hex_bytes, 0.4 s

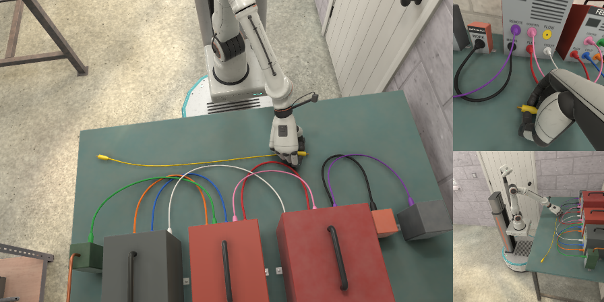R 200 1223 504, 41 91 -10, -25 0 -97, 5, tips 25 47 154, 25 85 157, 9 62 105, -14 57 94, -30 55 85. Base. Camera 2021, -7 92 40, 100 7 0

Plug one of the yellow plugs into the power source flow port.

800800800800800800FFF8098437DC80A7C27D88027F87E08017FC7E08028067E1800800800
